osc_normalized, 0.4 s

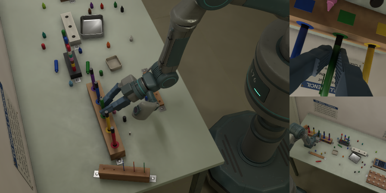R 734 -7 87, 89 9 -44, -10 99 0, 12. Base. Camera 755 701 1217, -13 -54 -83, -97 24 -1

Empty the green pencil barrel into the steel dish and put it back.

[-0.002, 0.000, 0.212, 0.000, 0.000, 0.000, 1.00, 0.000, 0.000, 0.000]
